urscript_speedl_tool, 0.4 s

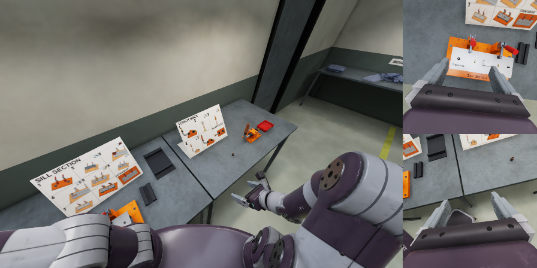R 187 603 265, -39 73 56, 83 1 56, 94. L -509 614 26, -32 85 42, 78 -1 62, 93. Base. Camera 1714, 0 69 73, 100 0 0

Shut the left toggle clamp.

halt
